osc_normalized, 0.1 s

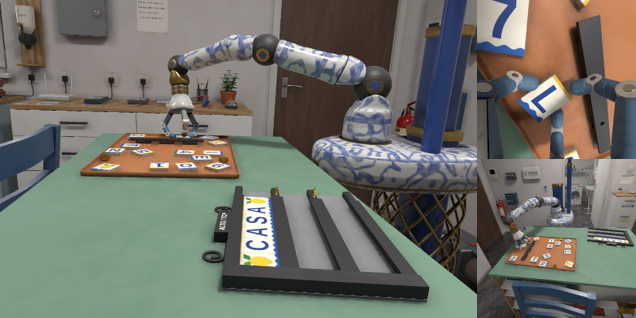R 629 -190 14, -7 28 -96, 74 66 14, 46, tips 0 -34 136, 24 13 132, -27 17 134. Base. Camera 593 1081 259, -12 -96 -24, -99 12 4

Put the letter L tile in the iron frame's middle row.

[-0.027, 0.072, 0.071, -0.014, 0.003, -0.062, 0.60, 0.000, 0.000, 0.000, 0.000, 0.000, 0.000, 0.000, 0.000, 0.000, 0.000, 0.000, 0.000]
